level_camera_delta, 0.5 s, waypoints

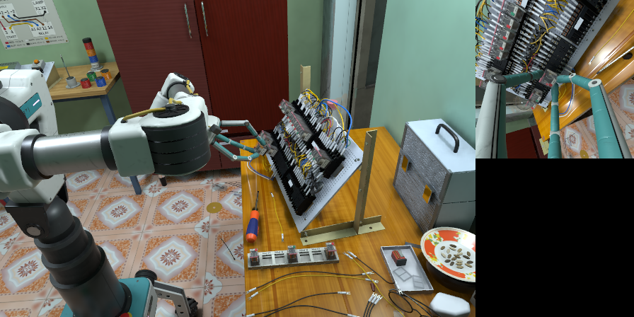R -3 555 824, 78 61 13, -60 79 -10, 19, tips 0 -30 200, 7 5 199, -7 5 199. Base. Camera 672, -6 57 82, 99 11 0

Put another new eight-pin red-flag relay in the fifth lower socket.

R528523505501499495485t500513497i494492496m507491496 B500500500
